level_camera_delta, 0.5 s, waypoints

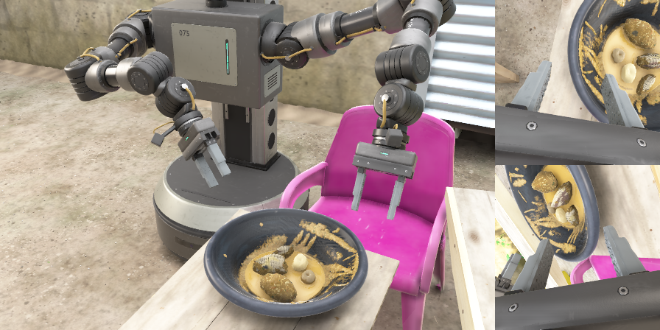R -75 538 957, 47 70 -54, -46 72 53, 59. L 234 528 800, -26 84 -48, -89 -1 46, 58. Camera 1101, -1 47 88, 100 2 0

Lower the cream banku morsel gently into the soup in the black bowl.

done
